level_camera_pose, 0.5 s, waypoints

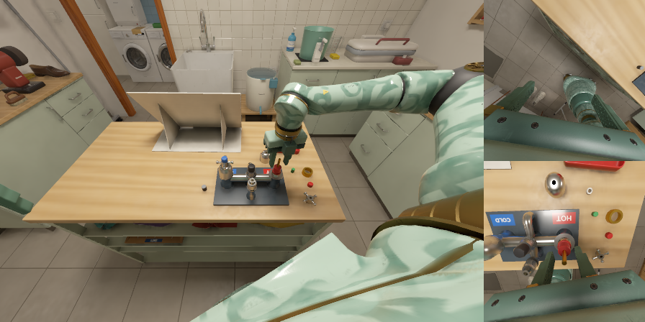R 123 402 355, 0 100 0, 98 0 20, 39. L -430 258 99, 0 100 0, 89 0 45, 110. Base. Head -27 48. Camera 539, 0 75 67, 100 0 0
R531601339500600500598500520039 L393564275500600500589500545110 B500500500 E500500

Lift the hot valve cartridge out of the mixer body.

R531608338
